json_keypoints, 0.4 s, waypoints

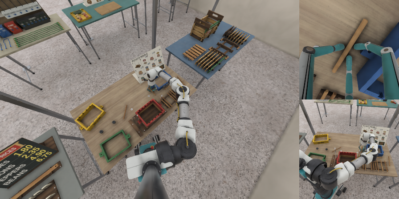R 704 -205 12, 0 0 -100, 40 -92 0, 28, tips 0 -20 200, 17 10 200, -18 10 199. Base. Camera 98 -23 1053, 42 -11 -90, -26 -97 0
{"arm": {"points": [704.1, -204.7, 131.9, 694.3, -183.4, 11.8, 713.3, -227.1, 12.0], "thumb": [0.0, -20.4, 199.7], "index": [17.3, 10.1, 199.5], "middle": [-17.5, 10.1, 199.4]}, "base": [0.0, 0.0, 0.000]}

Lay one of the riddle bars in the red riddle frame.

{"arm": {"points": [704.2, -205.1, 130.1, 697.1, -190.1, 10.0, 710.8, -221.7, 10.2], "thumb": [0.0, -11.9, 199.8], "index": [10.7, 6.5, 199.6], "middle": [-11.8, 6.7, 199.5]}, "base": [0.0, -0.1, 0.000]}
